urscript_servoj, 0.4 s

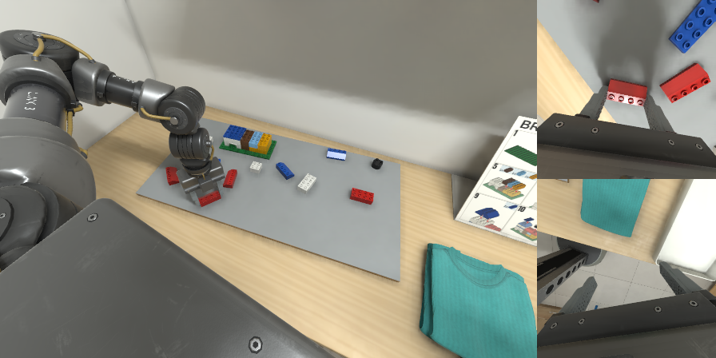R joints 160 65 -135 142 -84 32 121, 313 -409 284, 0 0 -100, 61 -79 0, 110. L joints 97 65 -120 129 -70 -12 33, 357 401 36, 0 0 -100, 88 -47 0, 62. Torso joints 735. Base. Head 32 51. Camera 115 40 605, 53 33 -78, 53 -85 0
servoj([2.7947, 1.1304, -2.3515, 2.4861, -1.4598, 0.5638, 2.1069]) # right
rq_move(1) # right
servoj([1.6855, 1.1361, -2.0867, 2.2495, -1.2156, -0.2157, 0.5703]) # left
rq_move(110) # left
set_torso([0.735])
set_base([0.000, 0.000, 0.0000])
set_head([0.5580, 0.8911])

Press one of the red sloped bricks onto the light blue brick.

servoj([2.7903, 1.1281, -2.3523, 2.4818, -1.4582, 0.5614, 2.1047]) # right
servoj([1.7722, 1.1131, -2.0330, 2.1844, -1.2894, -0.0797, 0.4459]) # left
rq_move(134) # left
